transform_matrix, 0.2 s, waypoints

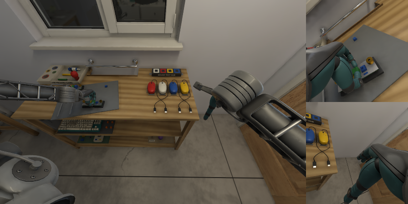R 579 40 236, 0 0 -100, 100 0 0, 96, tips 15 -12 123, 21 106 124, 4 106 125, -13 107 122. L 306 635 33, 1 0 -100, -76 -65 0, 5, tips 18 -32 106, 18 -60 108, 6 -45 63, -10 -43 56. Camera 216 49 625, 46 40 -79, 66 -76 0
right matrix: 0.000 1.000 0.000 0.579 1.000 0.000 0.001 0.040 0.001 0.000 -1.000 0.236; gripper: 0.096; thumb: 0.015 -0.012 0.123; index: 0.021 0.106 0.124; middle: 0.004 0.106 0.125; ring: -0.013 0.107 0.122
left matrix: 0.654 -0.756 0.006 0.306 -0.756 -0.654 -0.001 0.635 0.004 -0.004 -1.000 0.033; gripper: 0.005; thumb: 0.018 -0.032 0.106; index: 0.018 -0.060 0.108; middle: 0.006 -0.045 0.063; ring: -0.010 -0.043 0.056

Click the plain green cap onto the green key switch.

right matrix: -0.001 1.000 0.000 0.578 1.000 0.001 0.000 0.039 0.000 0.000 -1.000 0.236
left matrix: 0.655 -0.756 0.000 0.303 -0.756 -0.655 -0.004 0.632 0.003 0.002 -1.000 0.025; gripper: 0.000; thumb: 0.019 -0.042 0.101; index: 0.020 -0.047 0.102
